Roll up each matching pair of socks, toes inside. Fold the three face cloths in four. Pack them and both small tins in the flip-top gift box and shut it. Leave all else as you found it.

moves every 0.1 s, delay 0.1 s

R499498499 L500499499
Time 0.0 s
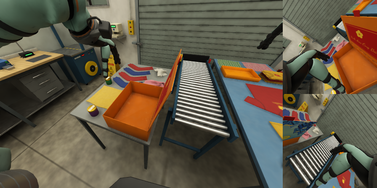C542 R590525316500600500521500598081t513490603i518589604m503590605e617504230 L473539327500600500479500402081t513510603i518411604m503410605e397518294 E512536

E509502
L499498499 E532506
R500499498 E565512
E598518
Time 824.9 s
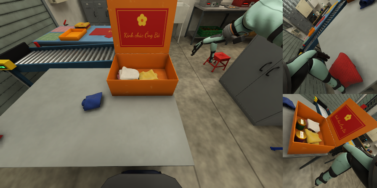C550 R576564364500600500433500574081t513492604i518586605m503587606e609531277 L325601269500600500506500400081t513511603i518411604m503410605e373537194 E500536

L499512499
L500511499
L501510499
L501510498
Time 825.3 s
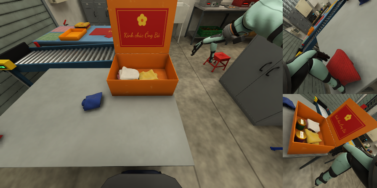C550 R576564364500600500433500574081t513492604i518586605m503587606e609531277 L325607269500600500506500400081t513511603i518411604m503410605e372540195 E500536

L501510499
L500509499
L500508499
L501506499
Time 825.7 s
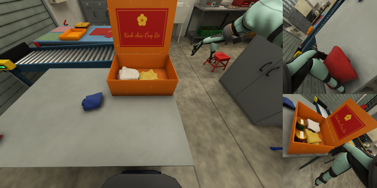C550 R576564364500600500433500574081t513492604i518586605m503587606e609531277 L325612269500600500506500400081t513511603i518411604m503410605e372542196 E500536

L501503499
L501501499
hold
hold
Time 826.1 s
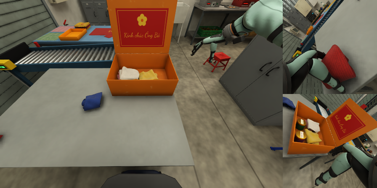C550 R576564364500600500433500574081t513492604i518586605m503587606e609531277 L325614269500600500506500400081t513511603i518411604m503410605e371543197 E500536

Lt500496501i500507501m500503500
Lt500491501i500512501m500509500
Lt500487501i500515501m500512500
Li500513500m500512500
Lt500492500i500512500m500512500
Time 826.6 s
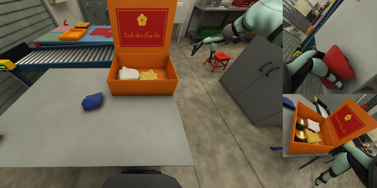C550 R576564364500600500433500574081t513492604i518586605m503587606e609531277 L325614269499600500506500400066t513501605i518425605m503420605e371543197 E500536

Lt500496499i500511500m500512500
Lt500497498i500505500m500512500
Lt500492499i500504500m500505500
Lt500489500m500505500
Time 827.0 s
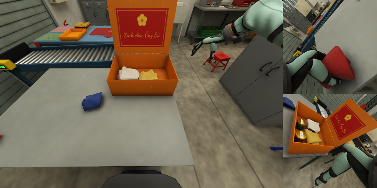C550 R576564364500600500433500574081t513492604i518586605m503587606e609531277 L325614269499600500506500400046t513494605i518436605m503435605e371543197 E500536

Lt500494500i500505499m500503499
Lt501479496i500516496m500510497
Lt503466489i499525492m500515496
Lt503469489i499522493m500514497
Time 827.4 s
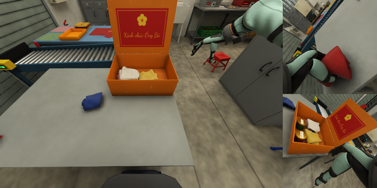C550 R576564364500600500433500574081t513492604i518586605m503587606e609531277 L325614269499600500506500400021t513478603i518447603m503442604e371543197 E500536

Lt502483494i499514496
Lt500491497i500510498m501504500
Lt500495499i500507499m501503501
Lt500496500i501506500
Lt500498500i500505500
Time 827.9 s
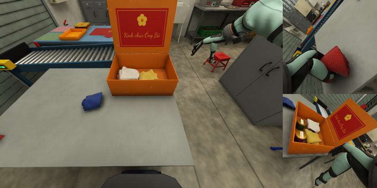C550 R576564364500600500433500574081t513492604i518586605m503587606e609531277 L325614269499600500506500400012t514475603i517450604m504449604e371543197 E500536

Lm500503500
Lt499497499i500504499
Lt499497500
Lt499498500i500503500
Li500502500
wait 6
Lt499497499
hold
hold
Lt500497500
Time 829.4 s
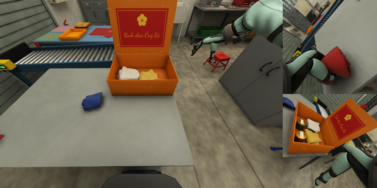C550 R576564364500600500433500574081t513492604i518586605m503587606e609531277 L325614269499600500506500400016t513480604i518451606m504451605e371543197 E500536

L501496499
L501493499
L501490500
L502488501
L502486501
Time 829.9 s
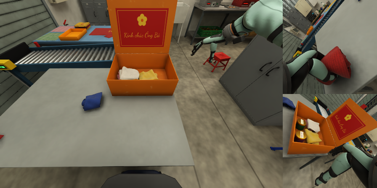C550 R576564364500600500433500574081t513492604i518586605m503587606e609531277 L325612269499600500506500400016t513480605i518451606m504451605e372542196 E500536

L501484500
L501484500
L502484501
L502484501
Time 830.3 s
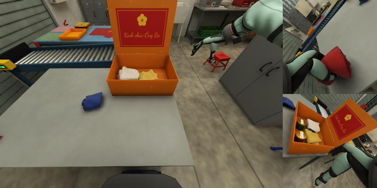C550 R576564364500600500433500574081t513492604i518586605m503587606e609531277 L325606269499600500506500400016t513480605i518451606m504451605e372539196 E500536

L502485501
L502486500
L501486500
L501488500
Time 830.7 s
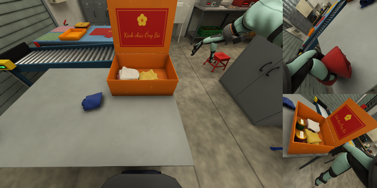C550 R576564364500600500433500574081t513492604i518586605m503587606e609531277 L326600270499600500506500400016t513480605i518451606m504451605e372537195 E500536

L501491500
L501493500
hold
hold
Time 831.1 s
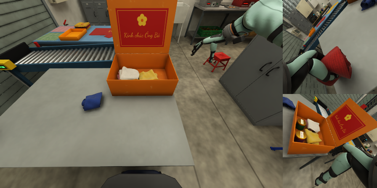C550 R576564364500600500433500574081t513492604i518586605m503587606e609531277 L326597270499600500506500400016t513480605i518451606m504451605e373536195 E500536

hold
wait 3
L504492501
L508486504501500500500
R501499499 L511483505
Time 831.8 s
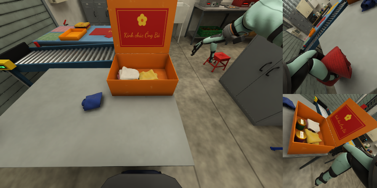C550 R576564364500600500433500574081t513492604i518586605m503587606e609531277 L327596271500600500506500400016t513480605i518451606m504451605e373535194 E500536

L512481506
L513479507501500500500
L514477508
L515476508501500499500
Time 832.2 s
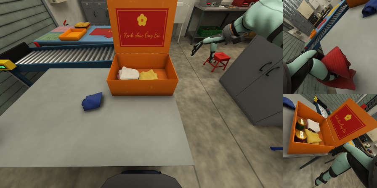C550 R576564364500600500433500574081t513492604i518586605m503587606e609531277 L332587274499600501506501400016t513480605i518451606m504451605e374532193 E500536

L516476509
L517478509501500500500
L518479509
L518480510502500500500
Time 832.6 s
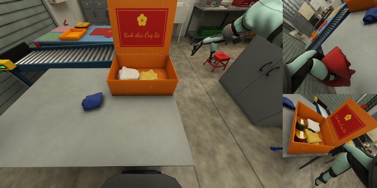C550 R576564364500600500433500574081t513492604i518586605m503587606e609531277 L339577279499600502506502400016t513480605i518451606m504451605e376528192 E500536

L518482510
L519485510
L521486511e500496503
L523486512501501500500e499498504
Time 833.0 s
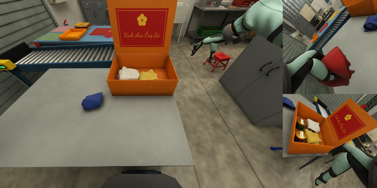C550 R576564364500600500433500574081t513492604i518586605m503587606e609531277 L346571283499600504506504400016t513480605i518451606m504451605e377524192 E500536

L525486512
L526487513501500499500
L528487514502500499500
L529487514
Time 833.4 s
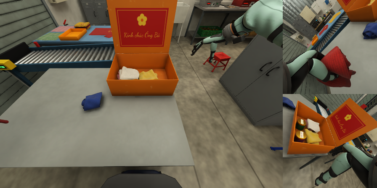C550 R576563364500600500433500574081t513492604i518586605m503587606e609531277 L356566289499600504506504400016t513480605i518451606m504451605e377522193 E500536

L530487514501500500500
L532488515501500500500
L532488516
L533488516
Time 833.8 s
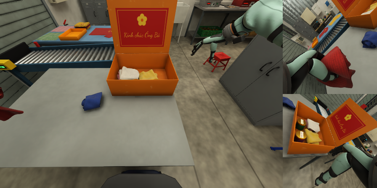C550 R576564364500600500433500574081t513492604i518586605m503587606e609531277 L371560297499600506506506400016t513480605i518451606m504451605e377519197 E500536

L533489517502500500500e494499518
L533490517e493501521
L534489517e492501524
L534490517501501499500
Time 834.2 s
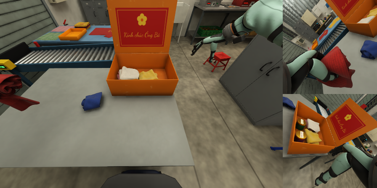C550 R576563363500600500433500574081t513492604i518586605m503587606e609531277 L386556305499600507506507400016t513480605i518451606m504451605e375517204 E500536

L534491517
L533492517502500500500
L533492517
L532493517
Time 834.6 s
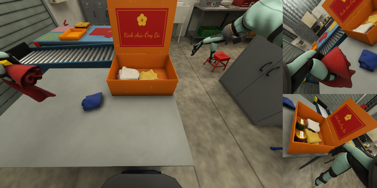C550 R576564364500600500433500574081t513492604i518586605m503587606e609531277 L399553312499600509506509401016t513480605i518451606m504451605e372518216 E500536

L531494517
L530495516502500500500
L529496516
L529496517
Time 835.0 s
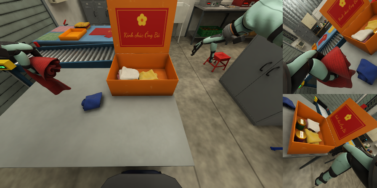C550 R576564363500600500433500574081t513492604i518586605m503587606e609531277 L413551320499600510506510401016t513480605i518451606m504451605e370523233 E500536

L529496517501501500500
L529497518502501500500
L529497519
L530497520502500500500e516505537
